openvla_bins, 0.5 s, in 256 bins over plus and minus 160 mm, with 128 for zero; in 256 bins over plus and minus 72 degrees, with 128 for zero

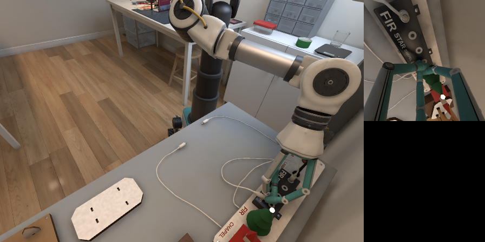R 221 194 428, -15 92 37, -15 35 -93, 10, tips 0 5 193, -16 3 191, 0 -13 194. Base. Camera 473, 5 -72 -70

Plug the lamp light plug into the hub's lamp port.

128 128 128 128 128 128 0 128 136 128 122 125 127 132 126 127 128 128 128
